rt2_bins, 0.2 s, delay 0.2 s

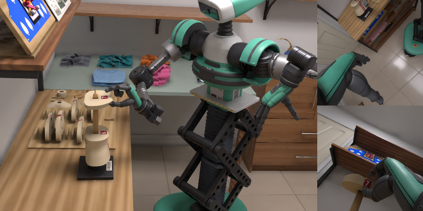R 614 -53 322, 93 -36 -1, 1 -1 100, 20, tips 15 20 124, 15 69 126, 6 43 70, -10 41 62, -21 40 56. L 338 494 362, -23 27 -93, -60 72 36, 96, tips 15 12 123, 21 -106 124, 4 -106 125, -13 -107 122, -28 -104 102. Base. Camera 1418 1063 910, -63 -66 -41, -74 67 6

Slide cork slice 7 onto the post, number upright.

0 128 128 109 128 128 128 204 128 128 128 128 128 128 128 128 128 128 128 129 128 128 129 128 128 128 128 128 128 0 128 128 128 128 128 128 128 128 128 128 128 128 128 128 128 128 128 128
